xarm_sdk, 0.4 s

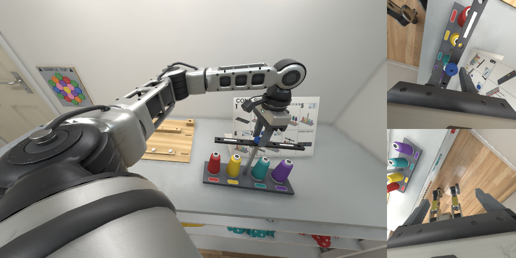R 374 -152 364, 0 0 -100, 0 -100 0, 110. L 481 168 229, -1 0 -100, 64 77 -1, 39. Base. Head 49 38. Camera 96 66 526, 51 60 -62, 76 -65 0
right.set_servo_cartesian([374.0, -152.0, 364.0, -179.9, 0.0, 0.0])
right.set_gripper_position(850)
left.set_servo_cartesian([480.7, 168.2, 228.9, -179.5, -0.3, 140.4])
left.set_gripper_position(298)
base.move(0.0, 0.0, 0.0)
head.move(49.4, 38.0)

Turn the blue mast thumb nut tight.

left.set_servo_cartesian([480.6, 168.3, 228.9, -179.5, -0.2, 151.9])
